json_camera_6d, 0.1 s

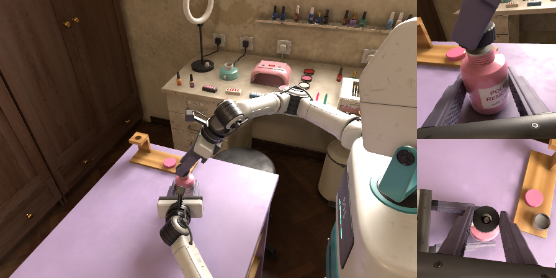R -81 87 970, -52 59 62, 20 -61 76, 42. L -76 152 1034, 4 -32 95, 100 -2 -5, 63. Base. Camera 1594, -4 -78 -62
{"right": {"position": [-0.081, 0.087, 0.970], "rotation": [-0.827, -0.525, -0.201, 0.205, -0.615, 0.762], "gripper": 0.042}, "left": {"position": [-0.076, 0.152, 1.034], "rotation": [-0.033, -0.946, -0.322, 0.999, -0.020, -0.045], "gripper": 0.063}, "base": [0.000, 0.000, 0.000]}

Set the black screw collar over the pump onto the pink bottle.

{"right": {"position": [-0.081, 0.094, 0.976], "rotation": [-0.827, -0.525, -0.201, 0.205, -0.615, 0.762], "gripper": 0.038}, "left": {"position": [-0.076, 0.153, 1.035], "rotation": [-0.034, -0.947, -0.320, 0.999, -0.020, -0.046], "gripper": 0.058}, "base": [0.000, 0.000, 0.000]}
